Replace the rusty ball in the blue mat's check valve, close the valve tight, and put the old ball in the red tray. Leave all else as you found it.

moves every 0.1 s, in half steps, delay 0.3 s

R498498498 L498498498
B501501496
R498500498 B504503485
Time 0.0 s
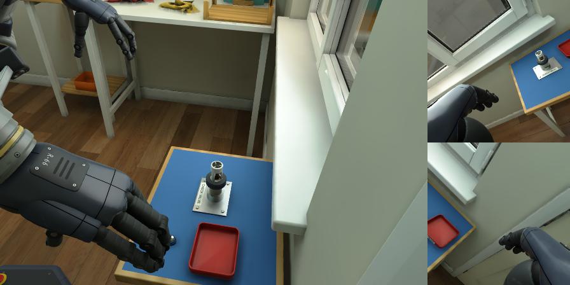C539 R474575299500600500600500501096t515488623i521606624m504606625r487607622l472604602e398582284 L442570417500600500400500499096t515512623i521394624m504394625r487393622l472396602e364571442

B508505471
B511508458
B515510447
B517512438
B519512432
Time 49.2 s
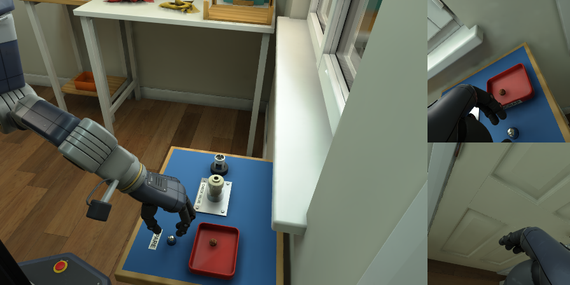C539 R458575246500600500587500450096t515488623i521606624m504606625r487607622l472604602e386582272 L483629341500600500400500492028t515475624i524432625m507432625r490460565l478461559e397591389

L502536502t500499500i500501500m500501500r499500500l499500500
L500528500l499500500
L498516500r500500501l500500501
Ll501500500
hold
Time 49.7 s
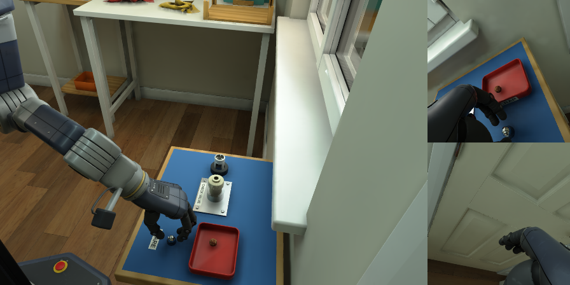C539 R458575246500600500587500450096t515488623i521606624m504606625r487607622l472604602e386582272 L484635341500600500400500492023t515472624i524433625m507434625r490460565l479461559e397591389

hold
Lt500495500i500505500m500505500
hold
Li500505500m500505500
Lt500496500i500505500m500505500
Lt500496500i500505500m500505500
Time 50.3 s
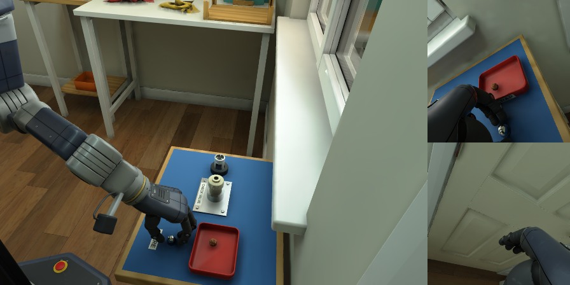C539 R458575246500600500587500450096t515488623i521606624m504606625r487607622l472604602e386582272 L484637341500600500400500492024t515473624i524433625m507434625r490460566l479461560e396591389

Lt500496500i500505500m500505500
Lt500501500i500506500m500501500
L498500500t500501500i500506500
Lt500495499i499502499m499504498
Lt501489497i498504498m499507497r500500498l500500498
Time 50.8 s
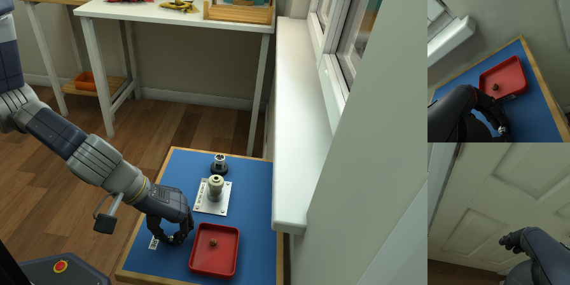C539 R458575246500600500587500450096t515488623i521606624m504606625r487607622l472604602e386582272 L484637341500600500400500492011t515467625i524441626m507440626r490460566l479461560e396591389

Lt501487496i498504497r500500497
Li499505498m500507497l501500497
L498488500t501490497r500500497
L498468502i499506498m500508497r500500497l501499497
L506454509t500491497
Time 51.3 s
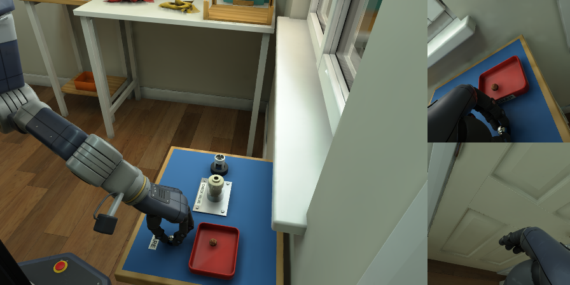C539 R458575246500600500587500450096t515488623i521606624m504606625r487607622l472604602e386582272 L484637341500600500400500492008t515465624i524443626m506441626r490460565l479461558e396591389

L514450522r500500497l500500498
L525452538t500490497i499505498r500500497l500500498
L539458554
L547462566r500499498l500499498
L550464572t500488497r499499498
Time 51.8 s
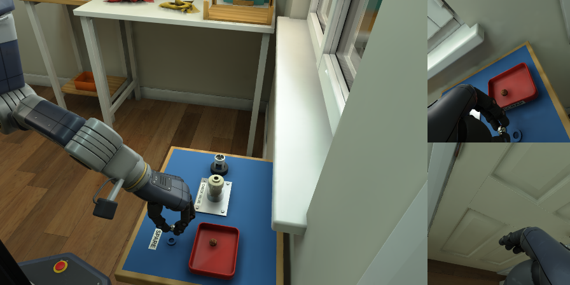C539 R458575246500600500587500450096t515488623i521606624m504606625r487607622l472604602e386582272 L485629343500600500400500492008t515466624i524444625m506442626r491460561l479460555e397591389

L553468574
L553480576t501487496r499499499l500499499
L546490569t501485495i498505498m499509496
L534496553r500499499l500499499
L522498532i498506498r500498499
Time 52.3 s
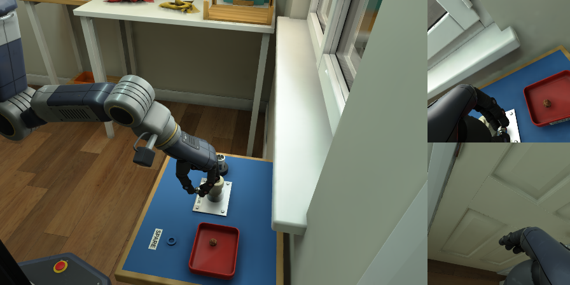C539 R458575246500600500587500450096t515488623i521606624m504606625r487607622l472604602e386582272 L499618360500600500400500492008t515466624i524445625m506442626r490459557l479459552e402592384

L509500515t500488496i499505498m500508496
Lt500490497i499504499m500507497
hold
hold
hold
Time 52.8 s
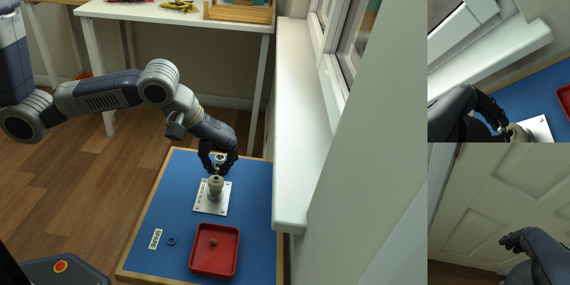C539 R458575246500600500587500450096t515488623i521606624m504606625r487607622l472604602e386582272 L508618373500600500400500492007t515465624i523444625m506442626r490457556l478458551e409592383

L498508498
L498518498
L496520501
L498514500
L498508500
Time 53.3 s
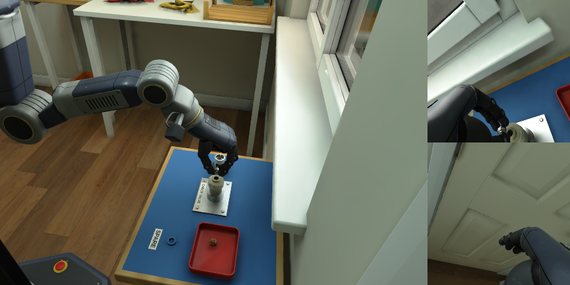C539 R458575246500600500587500450096t515488623i521606624m504606625r487607622l472604602e386582272 L508618372500600500400500492008t515465624i523444625m506442626r490457556l478458551e408592383

hold
Lt499490497
Lt499488496m500508496
Lt499490497i500504499m500506497
Lt500497499i500501499m500502499
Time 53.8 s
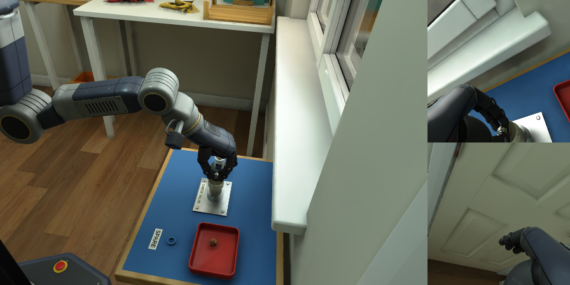C539 R458575246500600500587500450096t515488623i521606624m504606625r487607622l472604602e386582272 L507622372500600500400500492008t515465624i523444625m506442626r490457556l478458551e407592383

Lt500501500i500499500m500499500
Lt500502500i499497500m500498500
L498498500t500503500i500496500m500497500
L498484500t500504500i500496500m500496500
L498468502t500511500i500487500m500488500r500502503l501502502
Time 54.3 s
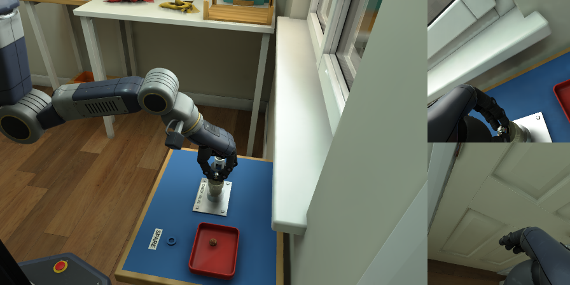C539 R458575246500600500587500450096t515488623i521606624m504606625r487607622l472604602e386582272 L507622372500600500400500492009t515466624i524443625m506441626r490457556l478458551e407592383

L500466512t500512500i500485500m500487500r500502506l500501503
L502472524i500488500r500501504l501502506
L504484542r500500503l500500504
L505500560i500499500r500500502l500501502
L508514574l500500502
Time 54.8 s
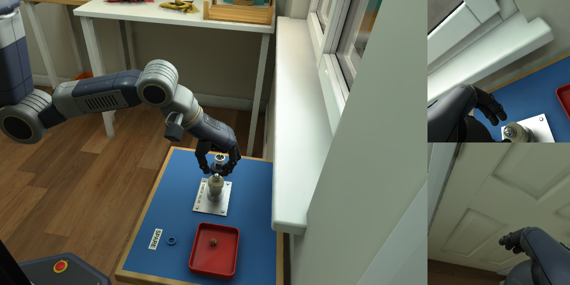C539 R458575246500600500587500450096t515488623i521606624m504606625r487607622l472604602e386582272 L507617373500600500400500492031t514476625i523431625m506430626r490459559l479459553e408592383

L509524578r500500502
L506526562r500500502
L502524542r500500502l500500502
L500512520r500500502
L499502506
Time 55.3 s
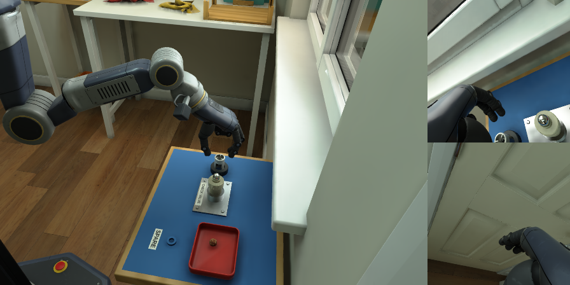C539 R458575246500600500587500450096t515488623i521606624m504606625r487607622l472604602e386582272 L510618390500600500400500492041t514481624i524425625m506425626r490459563l478460558e411592382

Lr500501501l501501501
Lr500501501
L498502498
L496516501
L494532501
L496536501
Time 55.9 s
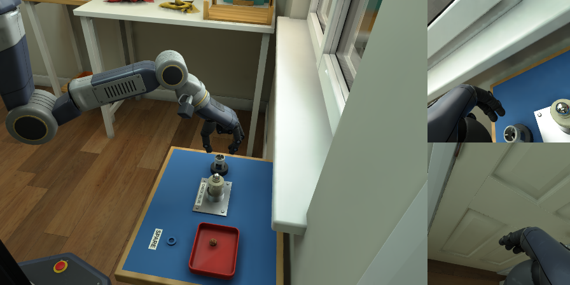C539 R458575246500600500587500450096t515488623i521606624m504606625r487607622l472604602e386582272 L511622396500600500400500492041t514481624i524425625m506425626r490460566l479461560e411592382

L498530500
L498516500
hold
hold
hold
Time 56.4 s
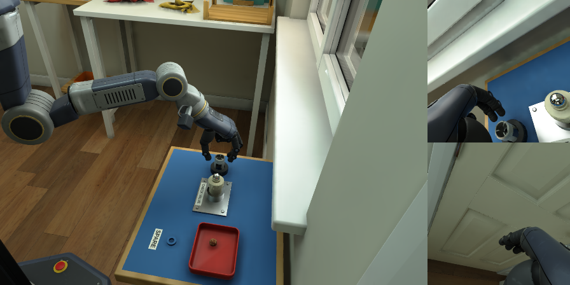C539 R458575246500600500587500450096t515488623i521606624m504606625r487607622l472604602e386582272 L510629396500600500400500492041t514481624i524425625m506425626r490460566l479461560e409592382

Lt501491500i500508500m500509500
Lt501488500i500512500m500513500
Lt500488500i500512500m501513499
Lt500497500i500502500m500502499l500500499
Lt500492498i499502499m500503498r500500498l500499498
Lt501485495i499505498m499506497r500500497l501500497
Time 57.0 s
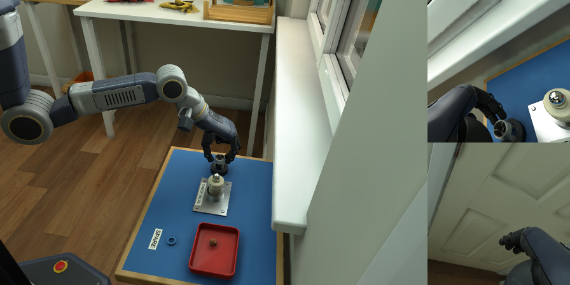C539 R458575246500600500587500450096t515488623i521606624m504606625r487607622l472604602e386582272 L510630396500600500400500492023t515473625i524434626m506435626r490460566l479461560e409592382

Lt502484495i499508498m500508497l501500497
Lt502484495i499509497m500510496r500500497l501500497
L498492500r500500497
L498480500l500500498
L498460500t501485495m500509497r500500497l500500498
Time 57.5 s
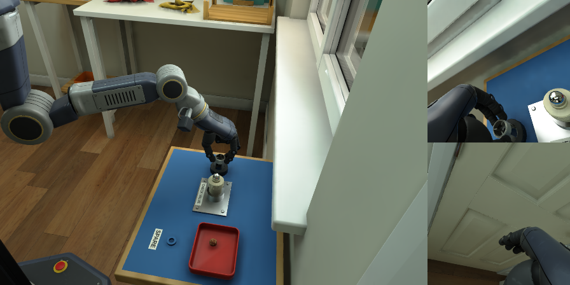C539 R458575246500600500587500450096t515488623i521606624m504606625r487607622l472604602e386582272 L510630396500600500400500492019t516469624i524435625m506435625r490460563l479461557e409592382

L498438500
L498424498i499508498r500499497l500499498
L499418494
L496428478
L493446454r500499498l500499498
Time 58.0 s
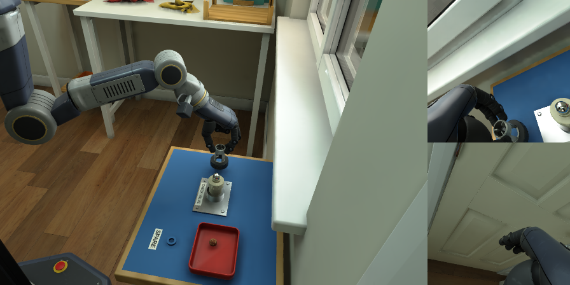C539 R458575246500600500587500450096t515488623i521606624m504606625r487607622l472604602e386582272 L510619396500600500400500492019t516470624i524436625m506436625r490460559l479461554e411592382

L492468434
L489486421
L489500423r499498499l500499499
L490502437
L492502459
